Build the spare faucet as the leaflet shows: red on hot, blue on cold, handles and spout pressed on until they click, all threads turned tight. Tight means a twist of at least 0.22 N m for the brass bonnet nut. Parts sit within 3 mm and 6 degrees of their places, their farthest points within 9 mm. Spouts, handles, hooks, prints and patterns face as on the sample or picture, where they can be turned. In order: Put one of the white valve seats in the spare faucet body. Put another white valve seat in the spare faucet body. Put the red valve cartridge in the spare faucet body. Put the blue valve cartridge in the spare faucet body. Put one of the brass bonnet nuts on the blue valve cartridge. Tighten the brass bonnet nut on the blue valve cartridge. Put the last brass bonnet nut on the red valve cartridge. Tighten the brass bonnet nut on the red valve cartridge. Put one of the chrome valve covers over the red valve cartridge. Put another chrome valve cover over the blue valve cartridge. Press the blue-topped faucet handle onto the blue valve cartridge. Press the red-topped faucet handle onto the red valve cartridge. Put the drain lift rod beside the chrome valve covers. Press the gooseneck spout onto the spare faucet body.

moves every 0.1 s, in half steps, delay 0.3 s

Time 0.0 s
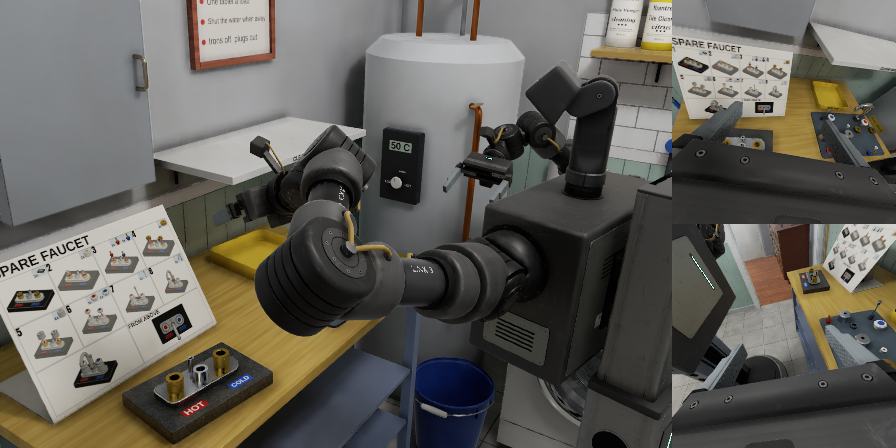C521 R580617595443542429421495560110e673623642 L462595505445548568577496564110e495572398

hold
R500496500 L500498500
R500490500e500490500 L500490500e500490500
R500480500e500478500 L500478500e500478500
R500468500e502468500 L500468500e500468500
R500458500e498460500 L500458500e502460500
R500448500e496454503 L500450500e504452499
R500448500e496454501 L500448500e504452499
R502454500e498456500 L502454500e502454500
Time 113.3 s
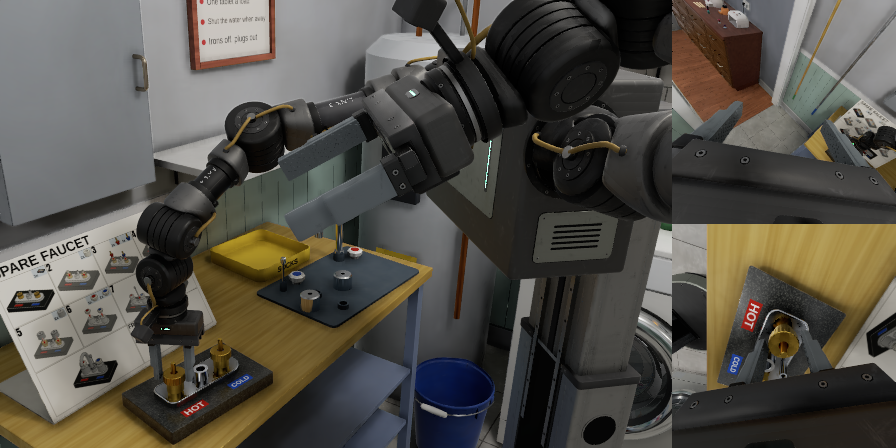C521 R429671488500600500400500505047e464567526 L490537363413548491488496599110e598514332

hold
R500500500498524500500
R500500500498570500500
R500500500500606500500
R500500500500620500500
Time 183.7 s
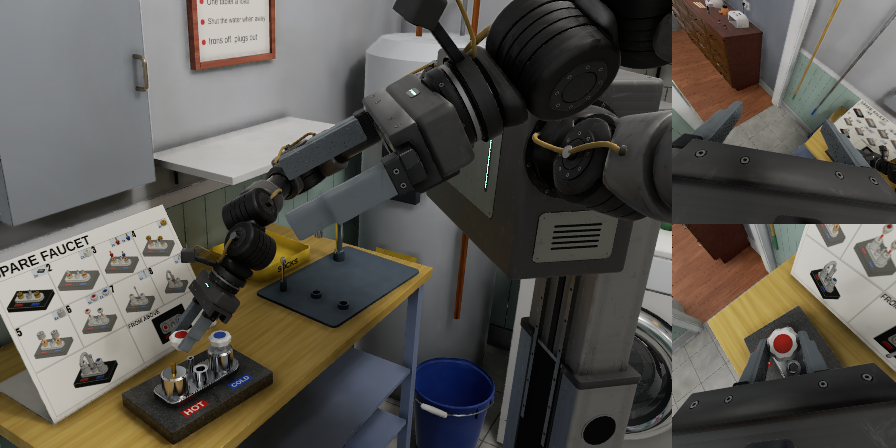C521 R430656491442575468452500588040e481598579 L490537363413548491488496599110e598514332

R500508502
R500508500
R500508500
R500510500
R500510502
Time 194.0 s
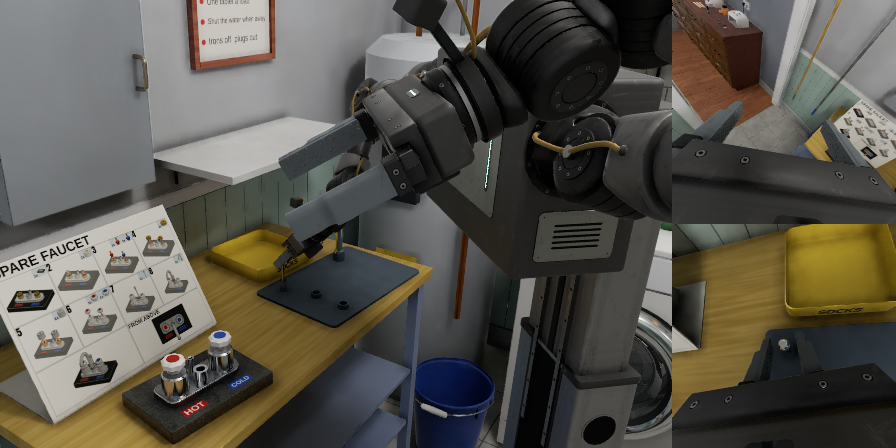C521 R469667603442575532549500587032e526571634 L490537363413548491488496599110e598515332

hold
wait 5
R500486500
R500468500
R498446500
R497436496500498500500
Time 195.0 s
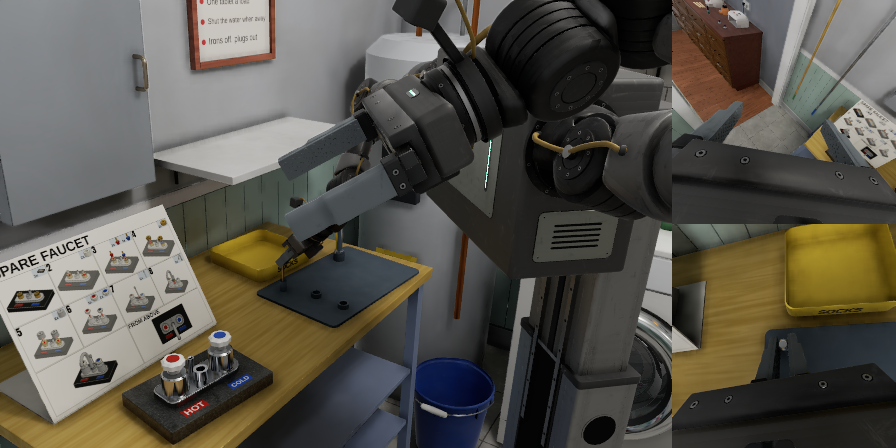C521 R469667603442575532549500587013e526571634 L490537363413548491488496599110e598515332

R490442475500490500500
R481458448500482500500
R468476420500472500500
R461486403500466500500
R455490394498462500500
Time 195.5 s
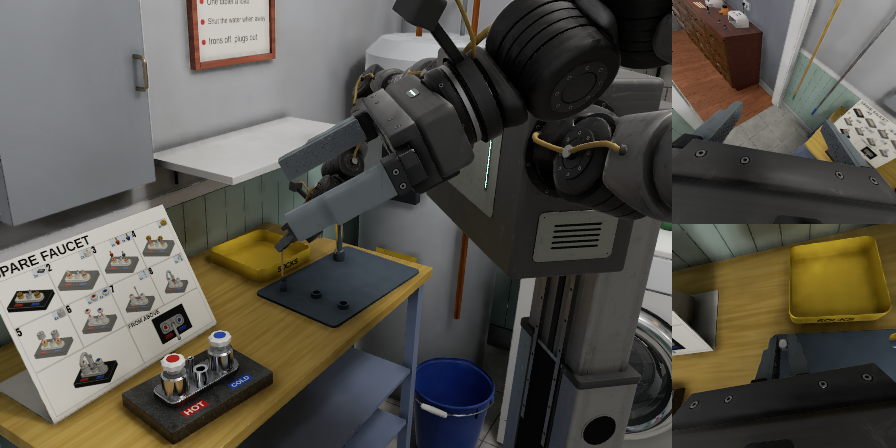C521 R468655602442575531547500588013e528563637 L490537363413548491488496599110e598514332

R457490392498460500500
R459488391500460500500
R461488391500460500500
R459490391500462500500
R459490391498462500500e442526459
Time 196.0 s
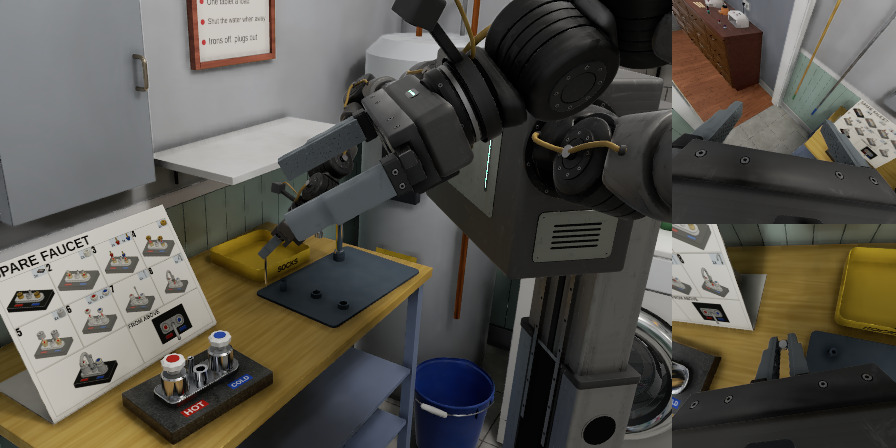C521 R459651579435575513520500598013e521570633 L490537363413548491488496599110e598514332

R459490391500462500500
R459490393500460500500
R461490393500462500500
R463488393500462500500
R464488395500462500500
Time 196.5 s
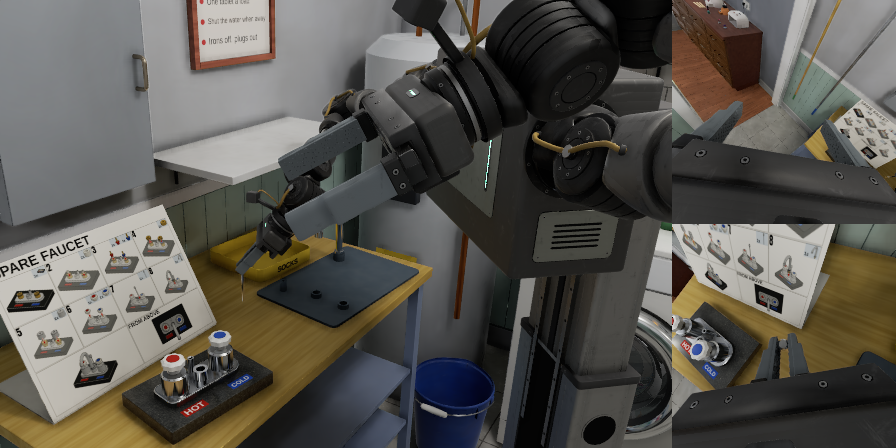C521 R448648549435575489484500599013e505579621 L490537363413548491488496599110e598514332

R467490404500464500500
R475492425498472500500
R483494450498482500500
R492498477
hold
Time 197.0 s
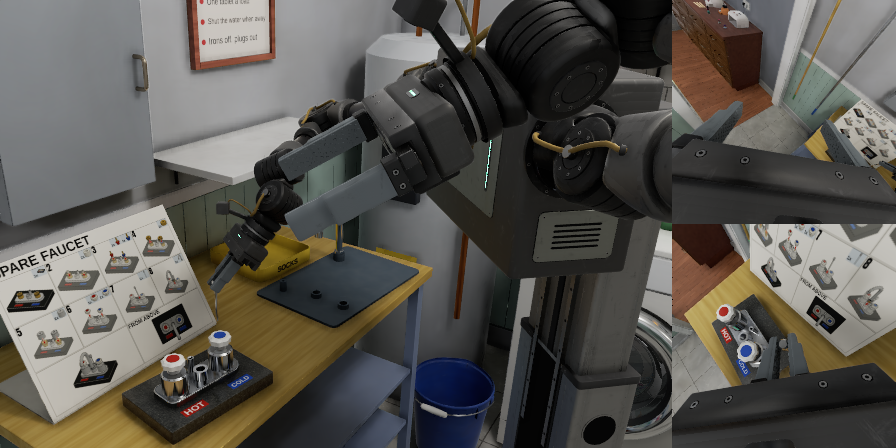C521 R439646524441575470454500589013e492583608 L490537363413548491488496599110e598514332

R500498500500500500500
hold
hold
hold
R500500500
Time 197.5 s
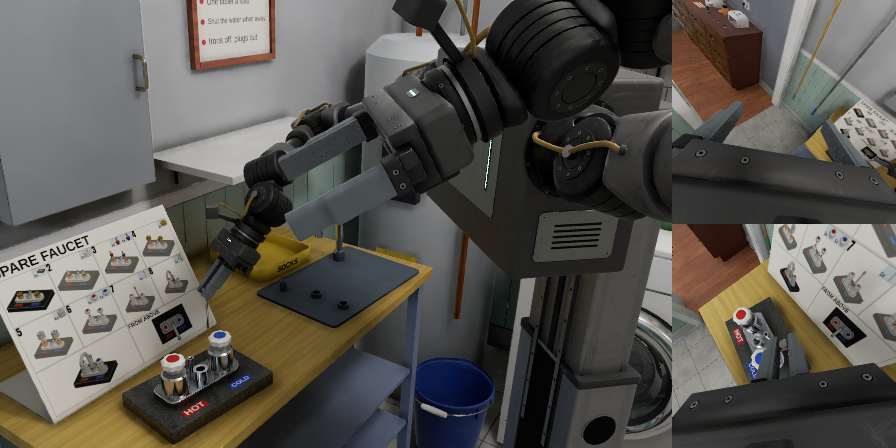C521 R437645520443575466449500586013e491583607 L490537363413548491488496599110e598514332

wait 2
R495502483
R489502461
R480504430
R475506413502500500500
R479514423
R485518450
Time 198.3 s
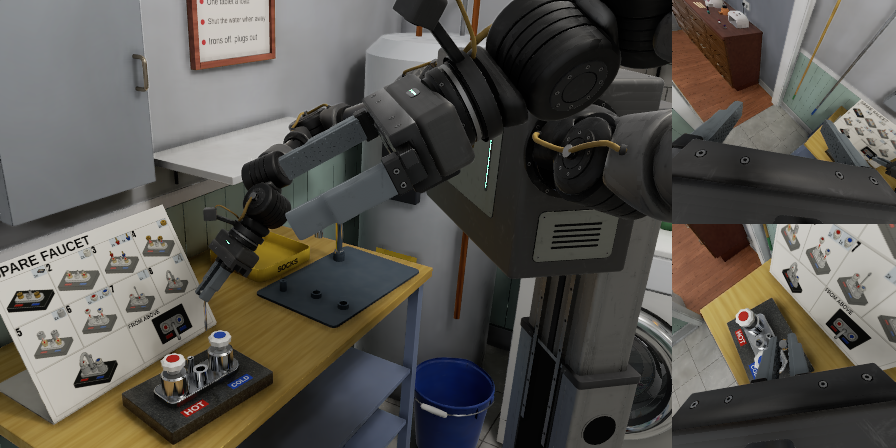C521 R436645515443575466449500586013e487585601 L490537363413548491488496599110e598514332

R496518478
R501512496
R500510502
R500510502
R500512500
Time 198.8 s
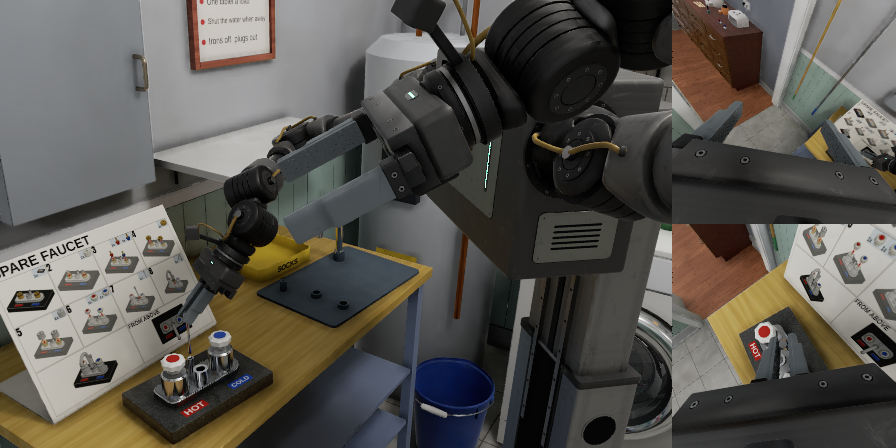C521 R432649501443575467449500586013e481589589 L490538362413548491488496599110e598514332

R500512500
R500510500
hold
hold
hold
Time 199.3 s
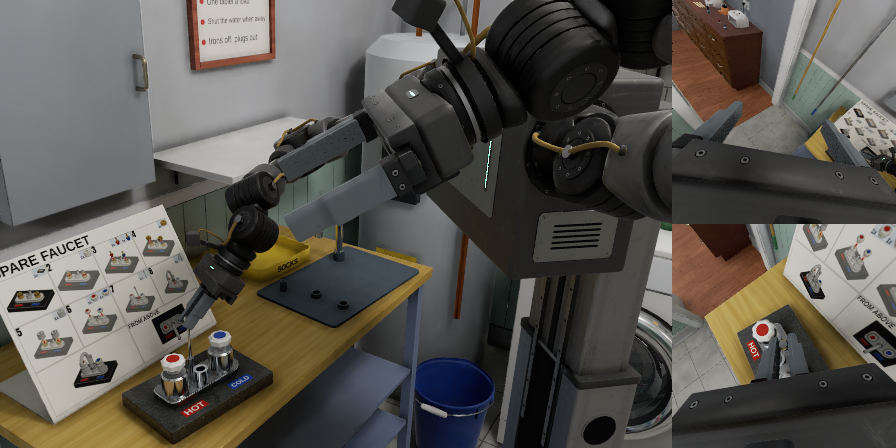C521 R432651501443575467449500586013e482591590 L490538362413548491488496599110e598514332

hold
R500512500e500500500
R500524500
R500532502
R500530502
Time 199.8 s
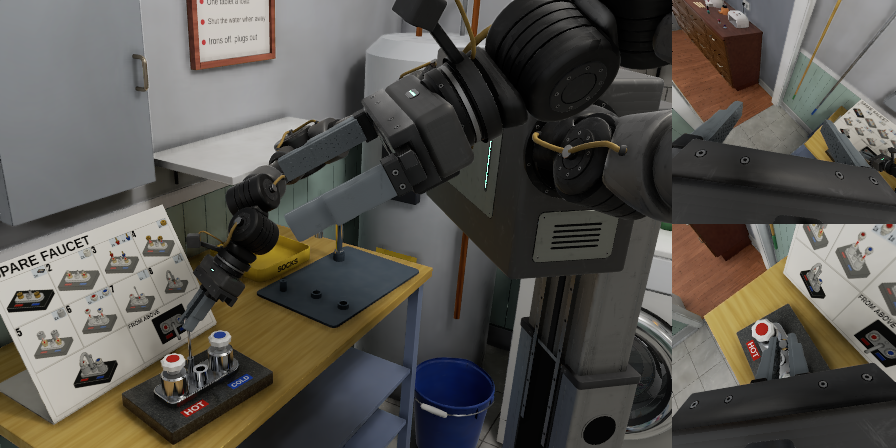C521 R432652501443575466449500586013e482591589 L490537362413548491488496599110e598515332

R500518500
hold
hold
R502502500500500500517
hold
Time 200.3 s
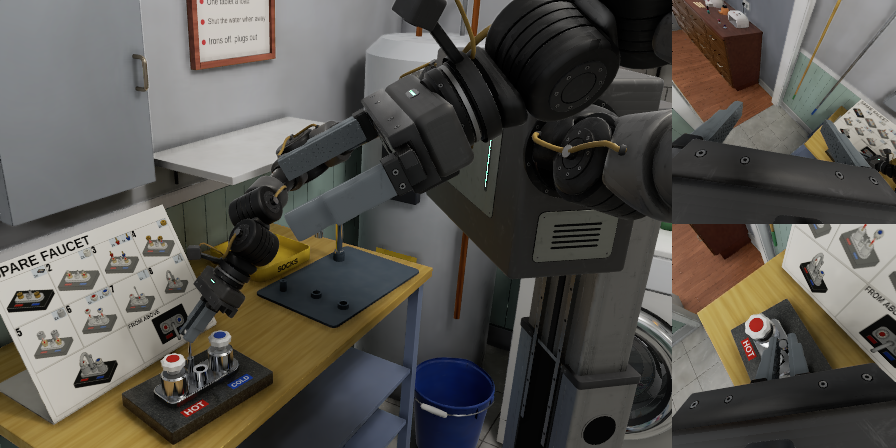C521 R432658501443575466449500586013e484594589 L490537363413548491488496599110e598514332

hold
hold
hold
hold
hold
hold
